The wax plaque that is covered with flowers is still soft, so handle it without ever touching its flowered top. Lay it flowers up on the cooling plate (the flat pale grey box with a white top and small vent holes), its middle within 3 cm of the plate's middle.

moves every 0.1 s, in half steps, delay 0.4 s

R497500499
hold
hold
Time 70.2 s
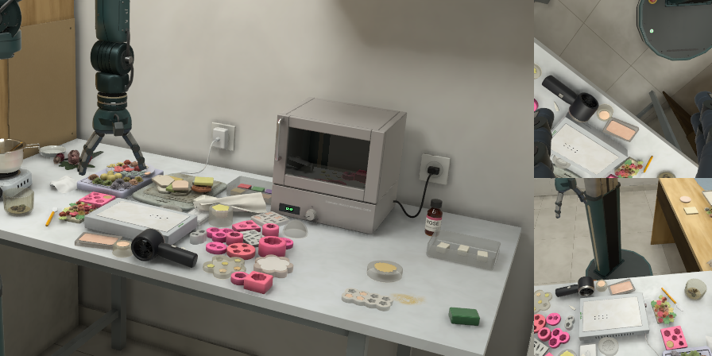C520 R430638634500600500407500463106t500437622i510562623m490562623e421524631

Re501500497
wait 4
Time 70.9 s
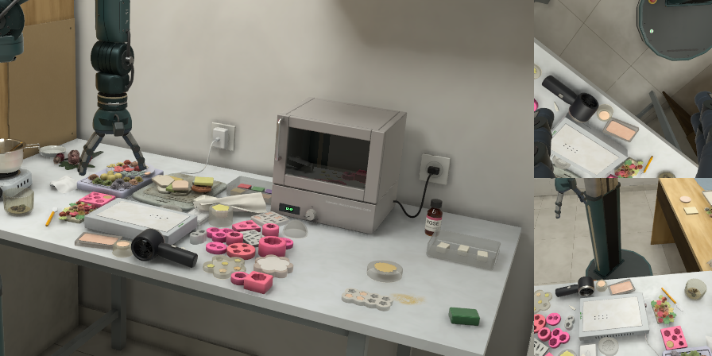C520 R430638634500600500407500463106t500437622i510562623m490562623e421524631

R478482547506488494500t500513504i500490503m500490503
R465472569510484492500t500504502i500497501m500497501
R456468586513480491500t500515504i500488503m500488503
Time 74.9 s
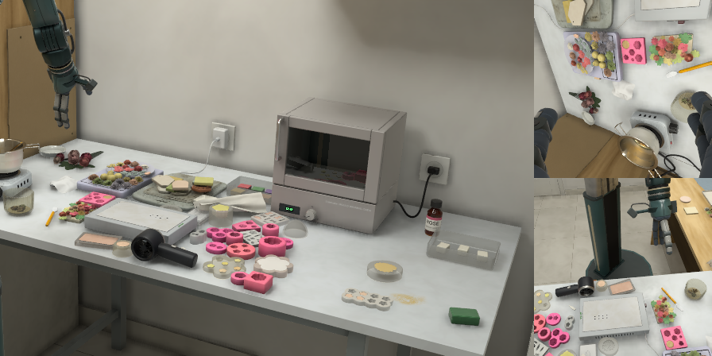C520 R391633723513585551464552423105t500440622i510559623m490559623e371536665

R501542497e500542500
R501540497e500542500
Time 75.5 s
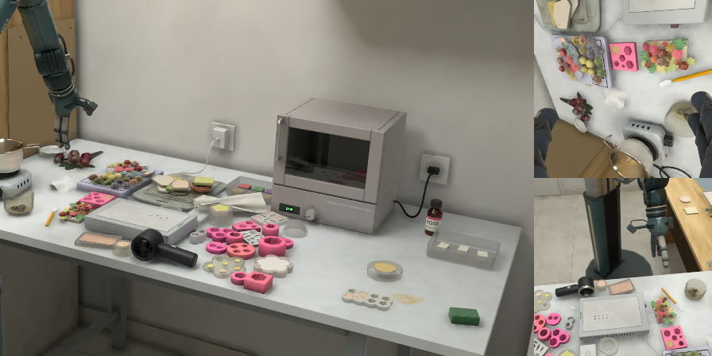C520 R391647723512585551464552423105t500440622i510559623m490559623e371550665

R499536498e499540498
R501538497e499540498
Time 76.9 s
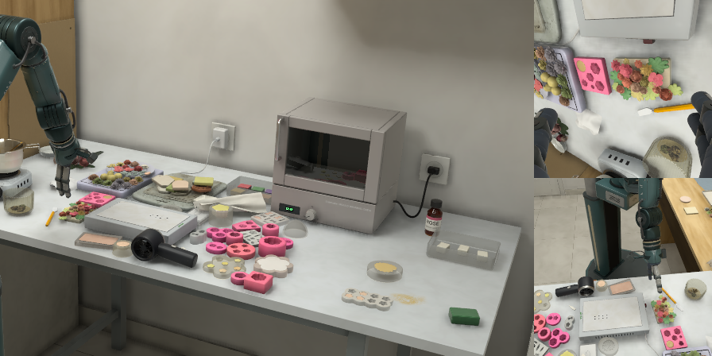C520 R391678723513585551464552423105t500440622i510559623m490559623e371582665

R501510497e500512500
hold
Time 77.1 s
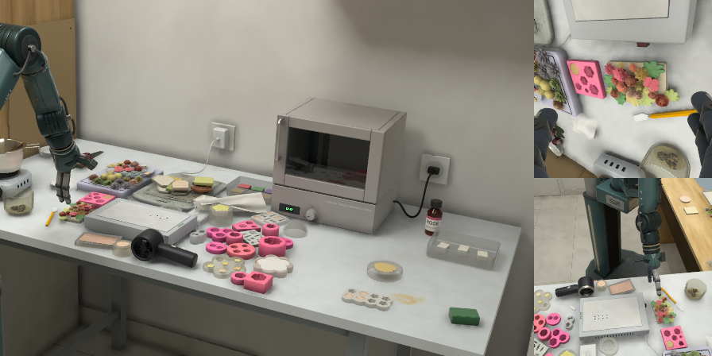C520 R391682723513585551464552423105t500440622i510559623m490559623e371586665

hold
hold
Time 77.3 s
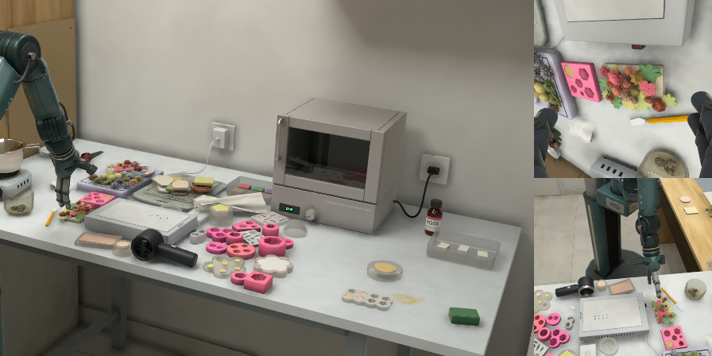C520 R391685723513585551464552423105t500440622i510559623m490559623e371589664

R502504508495500503500
R503508514490500503500
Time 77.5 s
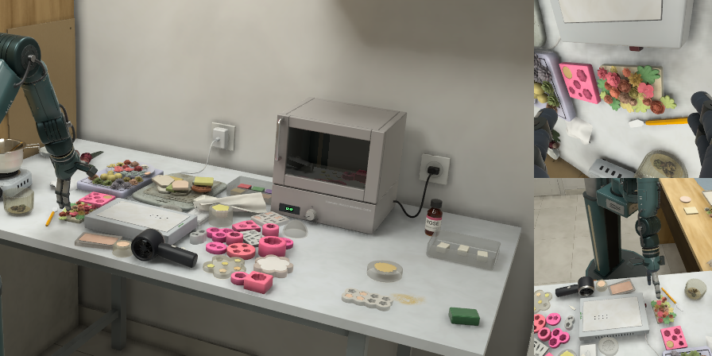C520 R391685723513585551464552423105t500440622i510559623m490559623e371589664

R514508513491502500500e540518498
R517506514491502500500e537522493
R504510511489500504500e531532494
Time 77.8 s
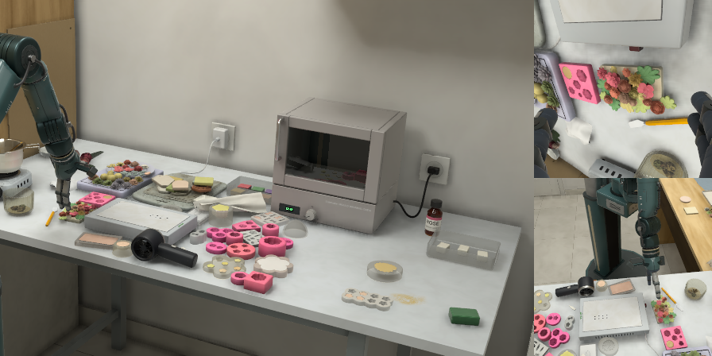C520 R391685723512585551464552423105t500440622i510559623m490559623e373589665

R492518518480498509500e524546510
R496524525472498511500
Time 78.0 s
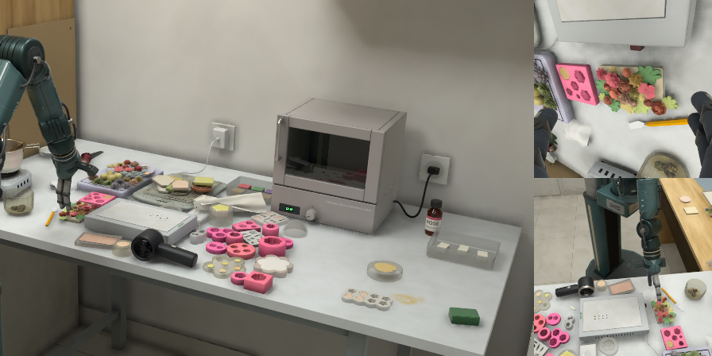C520 R392686726512588547463548420105t500440622i510559623m490559623e377591665

R502526529468498513500
R504526528468500513500
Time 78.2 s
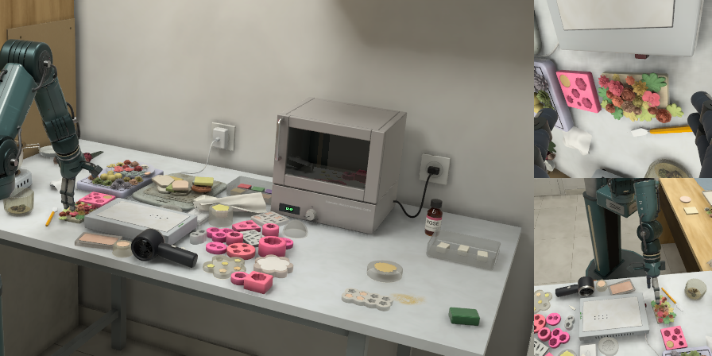C520 R394687727512589544462545419105t500440622i510559623m490559623e380594664

R504526520469500510500
R503524514471500509500
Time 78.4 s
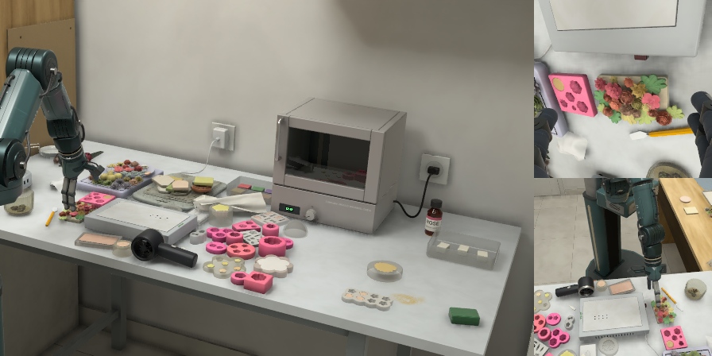C520 R393689729509593536461537416105t500440622i510559623m490559623e382600667

R502518508474500507500
R501512502481500506500
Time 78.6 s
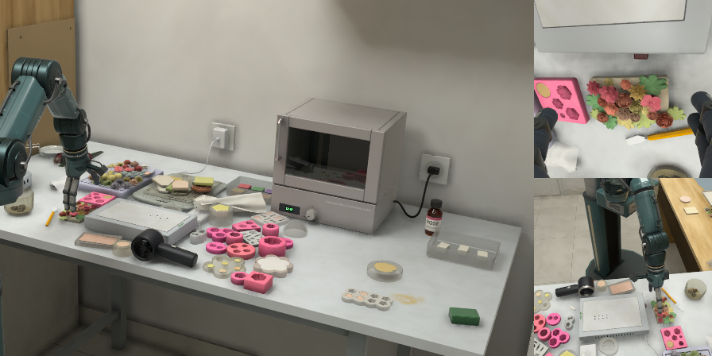C520 R394693732504597525460524412105t500440622i510559623m490559623e383607672

R500506500489500501500
R501502497496500500500
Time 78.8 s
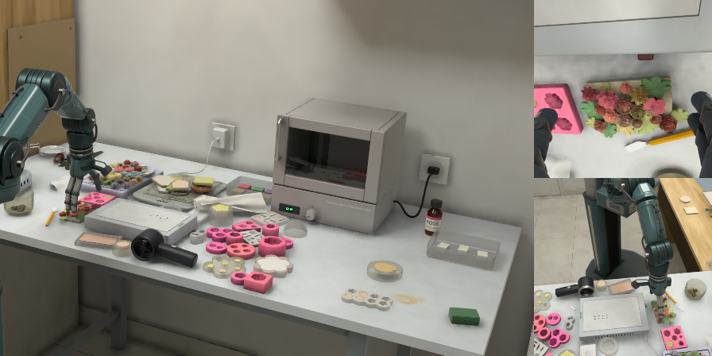C520 R394696734499599510459509409105t500440622i510559623m490559623e383615677

R499498498500500500500
hold
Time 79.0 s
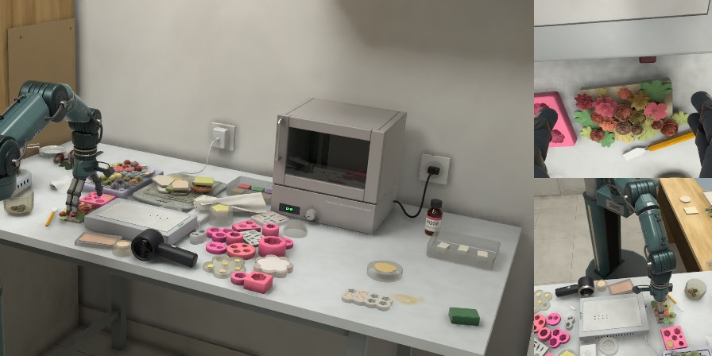C520 R394698734497600504459502409105t500440622i510559623m490559623e383621680

R499500498
R501512497
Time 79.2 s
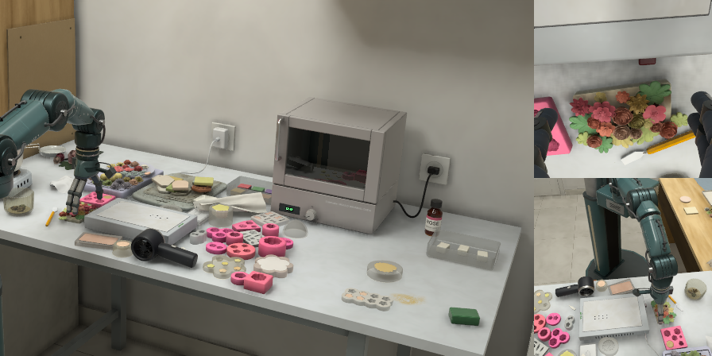C520 R394699734497600501459499409105t500440622i510559623m490559623e382624681

R501524497502500499500
R499528498
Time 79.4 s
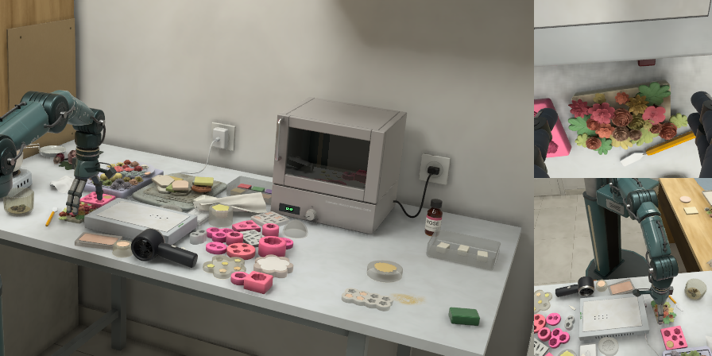C520 R394698734496600501459499409105t500440622i510559623m490559623e382623681

R498524496
R498518496
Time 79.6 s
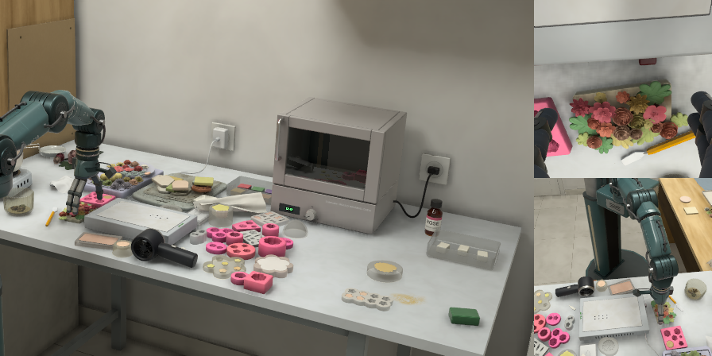C520 R394699734496600501459499409105t500440622i510559623m490559623e382624681

R499512498
hold
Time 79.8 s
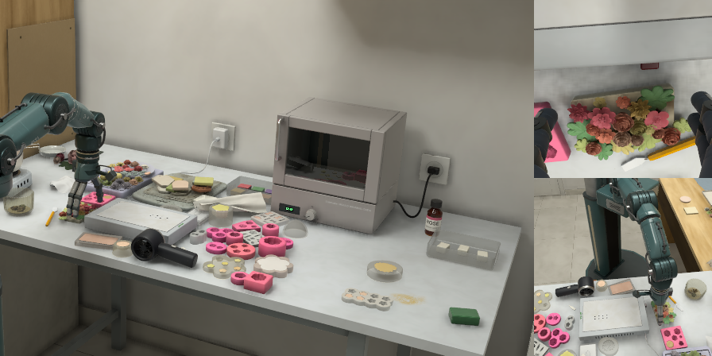C520 R394702734497600501459500409105t500440622i510559623m490559623e382626681

hold
hold
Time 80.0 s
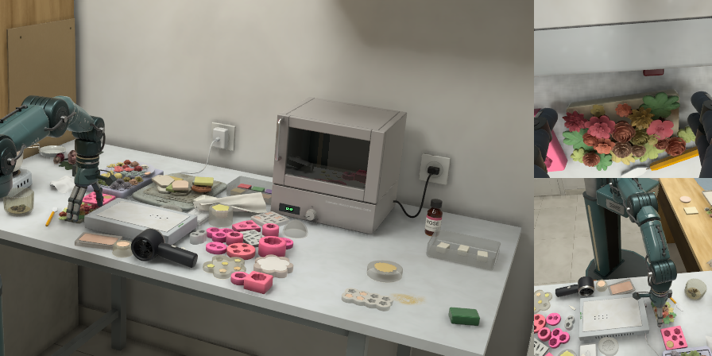C520 R394705734497600501459500409105t500440622i510559623m490559623e382627681

hold
hold
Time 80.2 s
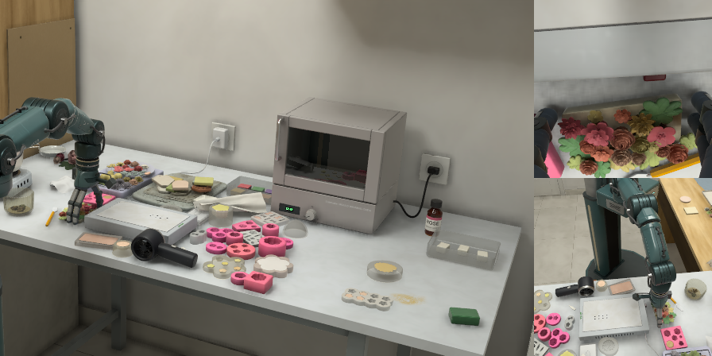C520 R394706734497600501459500409105t500440622i510559623m490559623e382628682

R497496495
hold
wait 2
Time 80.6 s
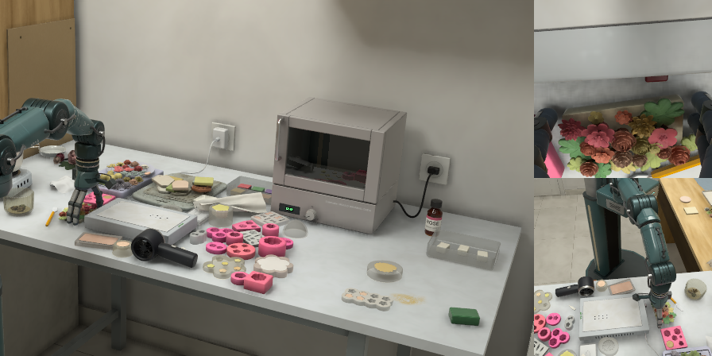C520 R394706734497600501459500409105t500440622i510559623m490559623e382628682

hold
R500500500t500505500i500496500m500496500
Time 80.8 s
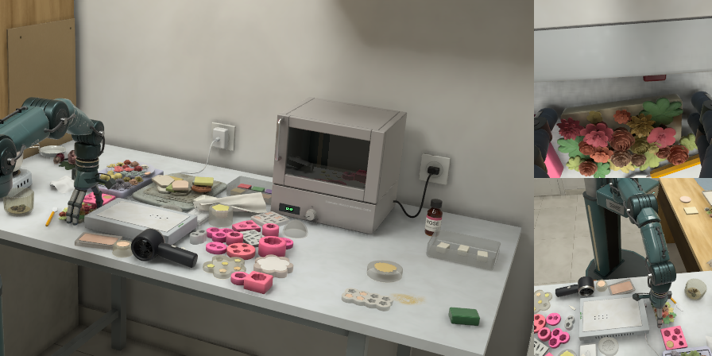C520 R394706734497600501459500409105t500440622i510559623m490559623e382627681

Rt500506500i500490500m500490500
Ri500495500m500495500
Rt500503500i500496500m500496500
Rt500501501i500499500m500499500
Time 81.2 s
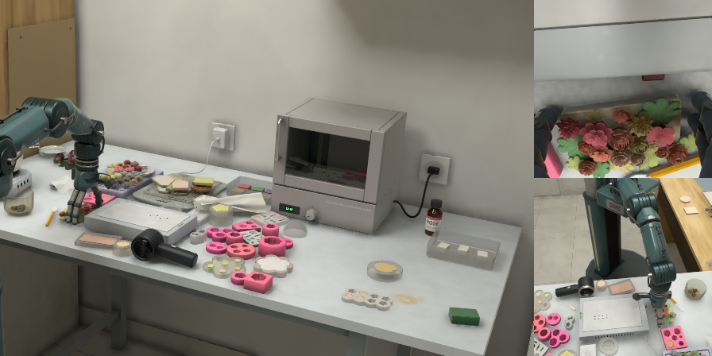C520 R394706734497600501459500409105t500440622i510559623m490559623e382627681

Rt500504502i500496501m500495501
Rt500508502i500494501m500493501
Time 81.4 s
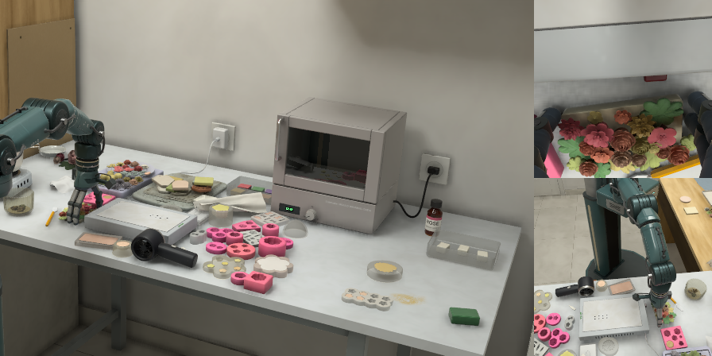C520 R394706734497600501459500409095t500444622i510553623m490554623e382628682

Ri500495501
R499498498498500501500t500509501i500494500m500492501
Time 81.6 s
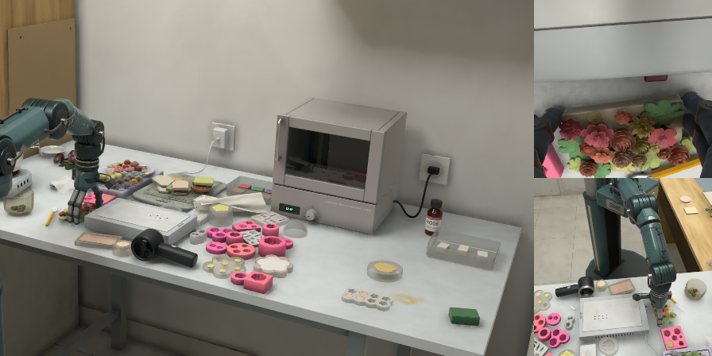C520 R394706734497600501459500409094t500444622i510552623m490553623e382628682

Rt500509501m500492501
R498498496
Ri500494501m500492501
hold
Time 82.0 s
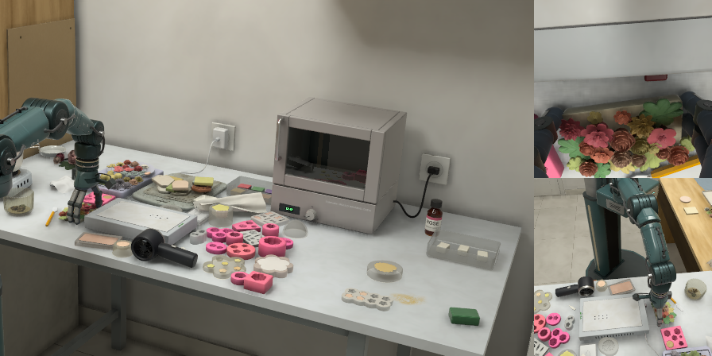C520 R394706734497600501459499409092t500445623i510551623m490553623e382628682

hold
R499492498
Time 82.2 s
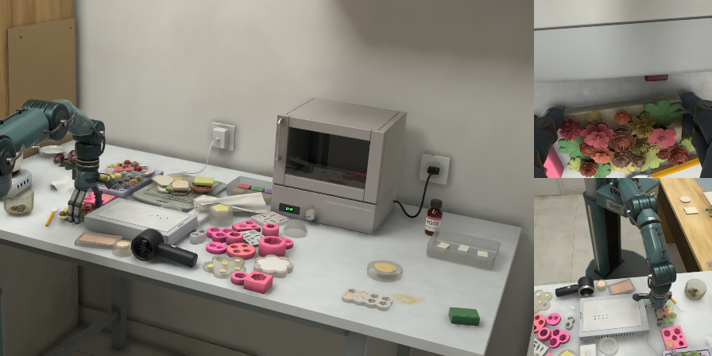C520 R394706734496600501459499409091t500446622i510550623m490552623e382628682

R499484498
R501474497
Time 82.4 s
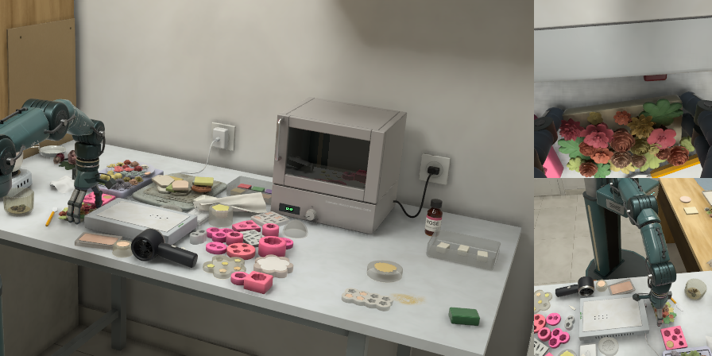C520 R394706734496600501459499409091t500445622i510550623m490552623e382628682

R500464496500502500500
R500456496500506500500
R501452497500510500500
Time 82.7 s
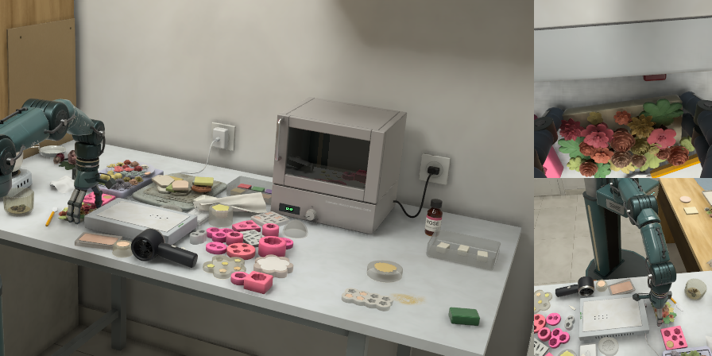C520 R394705734496600501459499409091t500446622i510550623m490552623e382627682

R506456494500512500500
R511466494502512499500
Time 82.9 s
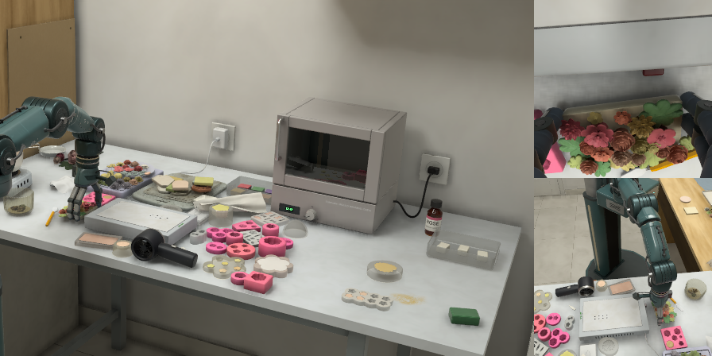C520 R394702734496600501459499409091t500446622i510550623m490552623e382625681

R508480493500508500500
hold
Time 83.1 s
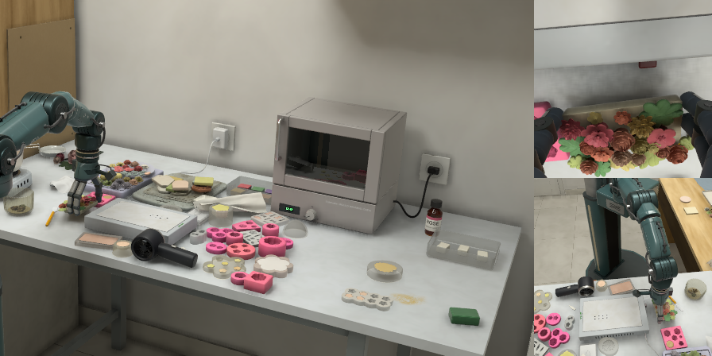C520 R394696734496600501456499410091t500446622i510550623m490552623e382622681

hold
R499498498
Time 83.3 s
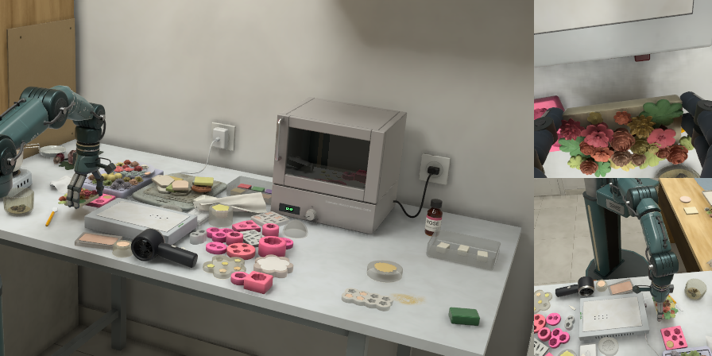C520 R395693734497600501451500413091t500446622i510550623m490552623e383619680

R503496496
R517492489502506499500
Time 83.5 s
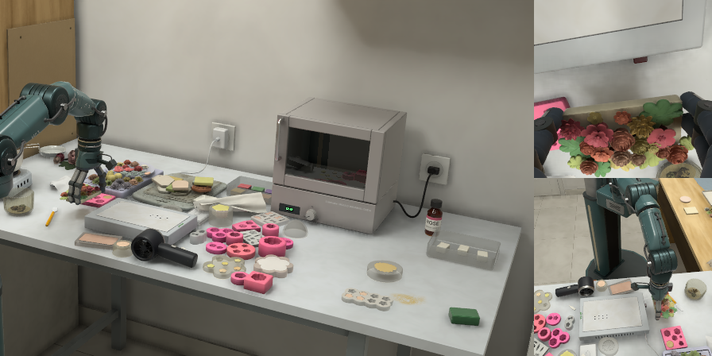C520 R396692734497600501450499413091t500446622i510550623m490552623e383619680

R537488480502512499500
R561486471501516502500
